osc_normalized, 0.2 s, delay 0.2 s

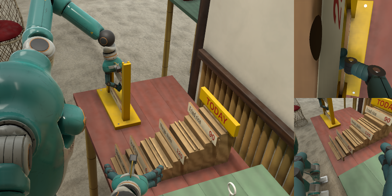R 334 -212 278, 19 87 -46, 98 -21 0, 126, tips 0 -75 146, 12 74 147, -12 74 147. L 329 421 118, 19 -17 -97, -95 -29 -13, 0, tips 0 -4 136, 12 -1 142, -12 0 141. Base. Camera 249 -885 1022, 13 80 -59, 99 -13 5

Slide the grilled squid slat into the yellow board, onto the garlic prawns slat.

[0.000, 0.000, 0.000, 0.000, 0.000, 0.000, -1.00, 0.000, 0.000, 0.000, 0.000, 0.000, 0.000, 0.000, 0.000, 0.000, 0.000, 0.002, 0.001, 0.000, 0.000, 0.000, 1.00, 0.000, -0.013, 0.001, 0.000, 0.011, 0.002, 0.000, 0.014, 0.000, 0.000, 0.000, 0.000]
